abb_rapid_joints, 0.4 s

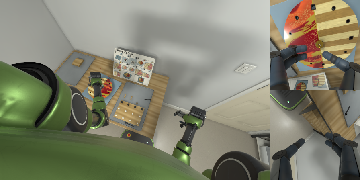R joints 11 -14 110 -14 -102 -69, 385 -252 978, 24 35 -91, 52 74 42, 56, tips 0 -37 145, 12 36 147, -12 36 147. L joints 36 5 84 -20 -57 -145, 444 516 946, -2 -5 -100, 43 90 -5, 36, tips 0 27 129, 12 -26 130, -12 -26 131. Torso joints 842. Base. Camera 93 23 1828, 43 16 -89, 34 -94 0
T_ROB_R: MoveAbsJ [11.3,-13.8,110.0,-13.9,-101.9,-68.6], vmax, fine, tool0;
T_ROB_R: g_MoveTo 55.7;
T_ROB_R: Set_thumb [0.0,-36.8,144.9];
T_ROB_R: Set_index [11.5,36.0,146.7];
T_ROB_R: Set_middle [-11.5,36.0,146.6];
T_ROB_L: MoveAbsJ [35.7,5.1,84.4,-19.7,-57.2,-145.4], vmax, fine, tool0;
T_ROB_L: g_MoveTo 35.9;
T_ROB_L: Set_thumb [0.0,26.8,129.2];
T_ROB_L: Set_index [11.5,-26.3,130.4];
T_ROB_L: Set_middle [-11.5,-26.0,130.8];
Set_torso [842.3];
Set_base [0.0,0.0,0.0];

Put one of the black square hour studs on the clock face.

T_ROB_R: g_MoveTo 55.8;
T_ROB_R: Set_thumb [0.0,-36.9,144.9];
T_ROB_R: Set_index [11.5,36.4,146.7];
T_ROB_L: MoveAbsJ [18.6,-7.0,98.3,-32.5,-72.4,-116.7], vmax, fine, tool0;
T_ROB_L: g_MoveTo 35.7;
T_ROB_L: Set_thumb [0.0,26.7,129.3];
T_ROB_L: Set_index [11.5,-26.0,130.2];
T_ROB_L: Set_middle [-11.5,-26.6,130.7];
Set_base [-0.2,0.1,0.0];
